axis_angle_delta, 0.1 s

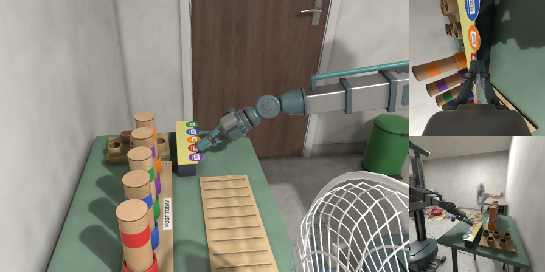R 850 -124 58, 85 0 -53, -53 0 -85, 0. Base. Camera 923 723 599, -8 -85 -51, -100 9 0

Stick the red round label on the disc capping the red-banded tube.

position: 0.2 0.0 -0.1; rotation: 0.02 1.00 0.00 2.3; gripper: 0.0
base: 0.0 0.0 0.0
